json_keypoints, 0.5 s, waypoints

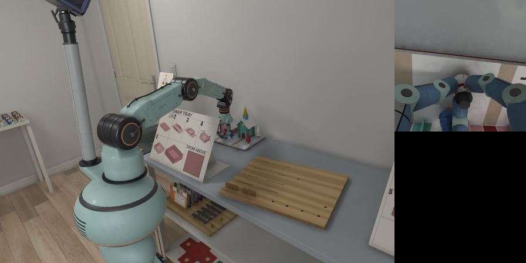R 669 155 45, -1 6 -100, 31 95 6, 12, tips 0 -11 146, 13 7 146, -13 7 146. Base. Camera -400 -899 701, 59 72 -38, 74 -66 -10
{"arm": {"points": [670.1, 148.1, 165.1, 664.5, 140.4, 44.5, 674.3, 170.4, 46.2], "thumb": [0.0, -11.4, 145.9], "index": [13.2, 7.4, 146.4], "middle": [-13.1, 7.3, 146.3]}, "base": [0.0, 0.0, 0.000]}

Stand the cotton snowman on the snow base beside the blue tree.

{"arm": {"points": [670.1, 148.1, 164.8, 662.4, 134.0, 43.7, 676.4, 176.8, 46.3], "thumb": [0.0, -19.8, 146.0], "index": [19.1, 11.4, 146.6], "middle": [-19.5, 11.1, 146.6]}, "base": [0.0, 0.1, 0.000]}
